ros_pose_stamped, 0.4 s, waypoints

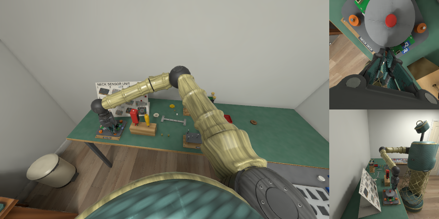R 705 111 74, -1 -1 -100, 6 -100 1, 8. Base. Head -24 44. Camera 125 -34 730, 66 -30 -69, -41 -91 0
pose: {position: {x: 0.7046, y: 0.1110, z: 0.0740}, orientation: {x: 1.000, y: 0.030, z: -0.005, w: 0.004}}
gripper: {position: 0.0076}
base: {forward: 0.0000, left: 0.0000, turn_left: 0.000}
head: {pan: -0.426, tilt: 0.766}

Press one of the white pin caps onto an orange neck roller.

pose: {position: {x: 0.7041, y: 0.1110, z: 0.0679}, orientation: {x: 1.000, y: 0.030, z: -0.005, w: 0.004}}
gripper: {position: 0.0000}
base: {forward: -0.0002, left: 0.0000, turn_left: 0.000}
